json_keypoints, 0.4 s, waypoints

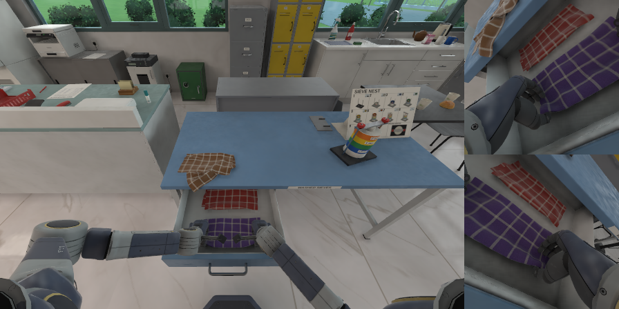R 387 -102 704, -14 1 -99, 99 0 -14, 33, tips 15 23 124, 21 71 125, 4 71 125, -12 72 122, -28 74 110. L 387 120 703, -13 0 -99, -99 0 13, 35, tips 15 -22 124, 21 -72 125, 4 -72 125, -13 -72 122, -28 -75 109. Base. Head 0 44. Camera 115 1 1478, 72 0 -70, 0 -100 0
{"right": {"points": [403.2, -102.3, 822.7, 360.5, -101.7, 707.4, 413.4, -101.6, 700.2], "thumb": [14.8, 22.8, 124.3], "index": [21.2, 71.0, 125.2], "middle": [4.2, 71.4, 125.2], "ring": [-12.5, 72.1, 121.7], "little": [-28.0, 73.7, 109.5]}, "left": {"points": [403.3, 120.2, 822.3, 360.3, 120.2, 707.0, 414.5, 120.1, 699.8], "thumb": [15.2, -22.0, 124.3], "index": [20.8, -71.8, 125.1], "middle": [4.2, -71.6, 125.0], "ring": [-12.8, -72.3, 122.0], "little": [-27.6, -74.5, 109.4]}, "base": [0.0, 0.0, 0.000], "head": [0.001, 0.769]}

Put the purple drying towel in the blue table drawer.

{"right": {"points": [400.2, -103.0, 824.3, 347.3, -102.6, 711.9, 411.0, -102.6, 700.5], "thumb": [14.8, 17.2, 124.3], "index": [21.2, 76.8, 125.2], "middle": [4.2, 77.2, 125.2], "ring": [-12.5, 76.7, 121.7], "little": [-27.3, 79.9, 109.5]}, "left": {"points": [400.4, 120.5, 824.0, 347.0, 120.5, 711.6, 412.0, 120.3, 700.1], "thumb": [15.0, -16.8, 124.3], "index": [20.8, -77.6, 125.1], "middle": [4.2, -76.6, 125.0], "ring": [-12.8, -77.6, 122.0], "little": [-27.6, -79.4, 109.4]}, "base": [-0.2, -0.1, 0.000]}
